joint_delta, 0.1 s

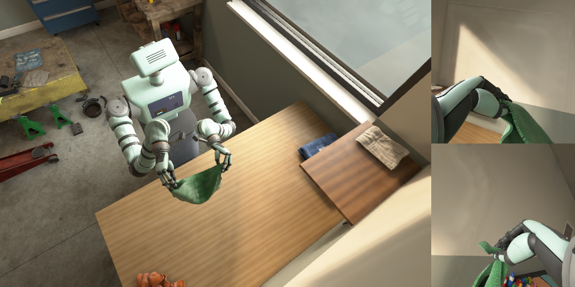R joints 80 20 -8 103 36 -133 102, 578 -164 596, 75 4 -66, 56 -57 61, 0, tips 10 28 105, 18 40 105, 3 42 107. L joints 59 13 -23 114 20 -105 123, 572 39 465, 76 -49 -43, -65 -64 -41, 0, tips 13 -31 105, 19 -43 106, 4 -42 106. Torso joints 301. Base. Camera 855 -188 1342, -40 27 -88, 51 86 3

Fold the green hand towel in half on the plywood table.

R458481526539496505526499t505529487i498482490m502487492 L547504535488552447440500t501476489i497515493m500508495 B500500500
